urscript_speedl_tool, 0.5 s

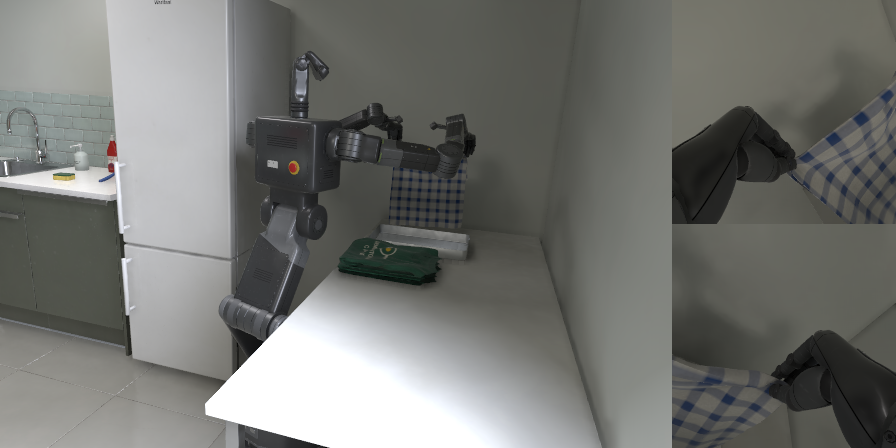R 550 240 2098, 20 92 35, 46 -40 79, 0, tips 17 35 126, 23 50 126, 3 50 127, -13 47 121, -28 49 110. L 286 222 2185, 25 92 31, -57 40 -72, 0, tips 16 -39 126, 20 -51 126, 4 -47 126, -13 -47 122, -28 -49 110. Base. Camera 1450, 1 26 96, 100 -4 0

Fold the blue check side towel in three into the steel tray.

speedl(in_tool([0.000, -0.007, 0.016, 0.01, -0.03, 0.05]), a=5) # right
rq_move(254) # right
set_thumb([0.000, 0.000, 0.000]) # right
set_index([0.000, 0.000, 0.000]) # right
set_middle([0.000, 0.000, 0.000]) # right
set_ring([0.000, 0.000, 0.000]) # right
set_little([0.000, 0.000, 0.000]) # right
speedl(in_tool([-0.002, 0.004, 0.013, 0.00, 0.00, 0.00]), a=5) # left
rq_move(255) # left
set_thumb([0.000, 0.000, 0.000]) # left
set_index([0.000, 0.000, 0.000]) # left
set_middle([0.000, 0.000, 0.000]) # left
set_ring([0.000, 0.000, 0.000]) # left
set_little([0.000, 0.000, 0.000]) # left
set_base([0.000, 0.000, 0.000])
